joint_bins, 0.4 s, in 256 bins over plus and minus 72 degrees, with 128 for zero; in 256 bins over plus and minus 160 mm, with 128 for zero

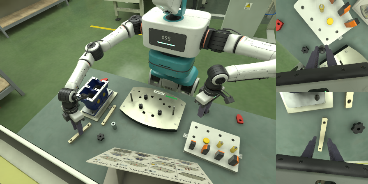R joints 82 23 -88 42 -100 73 -150, 681 -275 45, 20 -4 -98, 18 98 0, 42. L joints 117 74 -116 136 -86 85 -55, 313 289 125, 0 1 -100, 91 -42 0, 23. Torso joints 347. Base. Camera 818 277 796, -53 -40 -75, -51 85 -8

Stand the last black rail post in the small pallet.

128 128 128 128 128 128 128 83 127 82 141 127 142 117 170 2 128 128 128 128
